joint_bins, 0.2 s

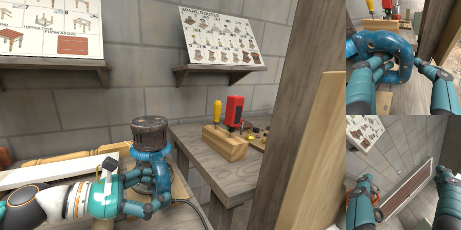R joints 7 32 38 127 23 -18 49, 461 -519 1157, 89 -20 41, -45 -47 76, 126, tips 0 -75 146, 12 74 147, -12 74 147. L joints 18 27 -20 99 96 -41 15, 447 38 790, 39 -90 -20, -92 -39 -1, 39, tips 0 29 146, 12 -28 146, -12 -28 147. Torso joints 453. Base. Head 1 16. Camera 199 2 1043, 96 2 -27, 2 -100 0

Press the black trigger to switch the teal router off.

128 128 128 128 128 128 128 255 128 128 128 128 128 128 128 128 128 128 128 128 128 128 128 128 47 128 126 128 128 129 128 128 129 128 128 128 128 128 128 128
